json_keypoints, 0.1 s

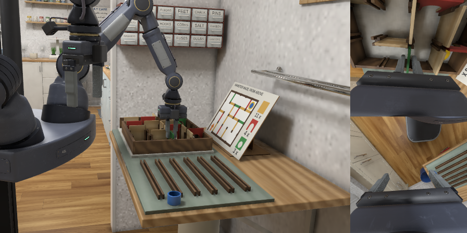R 321 -229 1124, 0 0 -100, 0 100 0, 110. L 375 417 865, -1 0 -100, 88 47 -1, 19. Base. Camera 676 -943 1265, -20 95 -22, 98 22 4
{"right": {"points": [321.3, -229.3, 1244.2, 321.1, -294.4, 1124.2, 321.0, -164.4, 1124.1]}, "left": {"points": [376.0, 417.6, 985.4, 392.5, 426.4, 865.3, 358.3, 408.2, 865.5]}, "base": [0.0, 0.0, 0.000]}

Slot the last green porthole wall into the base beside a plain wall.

{"right": {"points": [321.5, -229.3, 1244.2, 321.3, -294.4, 1124.2, 321.3, -164.4, 1124.2]}, "left": {"points": [375.7, 417.0, 987.0, 392.5, 426.2, 867.0, 358.4, 407.9, 867.1]}, "base": [-0.2, 0.1, 0.000]}
